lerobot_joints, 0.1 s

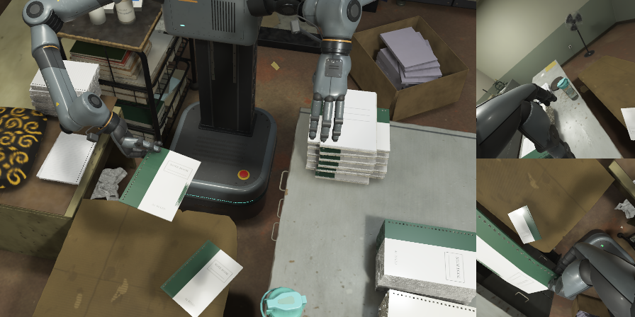R joints 36 69 -56 101 -63 54 -76, 478 -77 780, -5 99 -15, 0 -15 -99, 0, tips 17 38 123, 24 50 125, 6 54 124, -13 47 121. L joints -23 115 48 113 94 -67 43, 546 352 1109, 11 1 -99, -99 -8 -11, 96, tips 17 12 122, 29 -105 124, 6 -107 125, -18 -107 121. Torso joints 511. Camera 1324 327 1976, -58 -11 -80, -20 98 0
{"right_j1.pos": 36.3, "right_j2.pos": 69.4, "right_j3.pos": -55.8, "right_j4.pos": 100.7, "right_j5.pos": -63.3, "right_j6.pos": 54.1, "right_j7.pos": -75.7, "right_grip.pos": 0, "right_thumb_x.pos": 17.0, "right_thumb_y.pos": 37.8, "right_thumb_z.pos": 123.5, "right_index_x.pos": 23.7, "right_index_y.pos": 50.2, "right_index_z.pos": 124.8, "right_middle_x.pos": 5.6, "right_middle_y.pos": 53.8, "right_middle_z.pos": 123.8, "right_ring_x.pos": -12.6, "right_ring_y.pos": 47.3, "right_ring_z.pos": 120.8, "left_j1.pos": -22.6, "left_j2.pos": 115.1, "left_j3.pos": 47.5, "left_j4.pos": 113.1, "left_j5.pos": 93.9, "left_j6.pos": -66.7, "left_j7.pos": 42.6, "left_grip.pos": 100, "left_thumb_x.pos": 16.6, "left_thumb_y.pos": 12.4, "left_thumb_z.pos": 122.0, "left_index_x.pos": 28.9, "left_index_y.pos": -104.6, "left_index_z.pos": 124.0, "left_middle_x.pos": 5.6, "left_middle_y.pos": -107.0, "left_middle_z.pos": 124.5, "left_ring_x.pos": -18.0, "left_ring_y.pos": -107.0, "left_ring_z.pos": 121.5, "t1.pos": 511.2}

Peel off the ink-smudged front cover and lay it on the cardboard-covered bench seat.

{"right_j1.pos": 35.9, "right_j2.pos": 66.0, "right_j3.pos": -56.0, "right_j4.pos": 90.1, "right_j5.pos": -61.5, "right_j6.pos": 56.4, "right_j7.pos": -82.2, "right_grip.pos": 0, "right_thumb_x.pos": 21.8, "right_thumb_y.pos": 57.9, "right_thumb_z.pos": 115.6, "right_index_x.pos": 22.6, "right_index_y.pos": 39.8, "right_index_z.pos": 120.3, "right_middle_x.pos": 5.6, "right_middle_y.pos": 50.1, "right_middle_z.pos": 122.2, "right_ring_x.pos": -13.0, "right_ring_y.pos": 47.3, "right_ring_z.pos": 120.4, "left_j1.pos": -22.7, "left_j2.pos": 115.2, "left_j3.pos": 47.5, "left_j4.pos": 113.0, "left_j5.pos": 94.0, "left_j6.pos": -66.6, "left_j7.pos": 42.4, "left_grip.pos": 100, "left_thumb_x.pos": 16.7, "left_thumb_y.pos": 12.7, "left_thumb_z.pos": 122.1, "left_index_x.pos": 28.9, "left_index_y.pos": -106.2, "left_index_z.pos": 124.1, "left_middle_x.pos": 5.6, "left_middle_y.pos": -107.2, "left_middle_z.pos": 124.5, "left_ring_x.pos": -17.6, "left_ring_y.pos": -106.9, "left_ring_z.pos": 121.5, "t1.pos": 511.2}
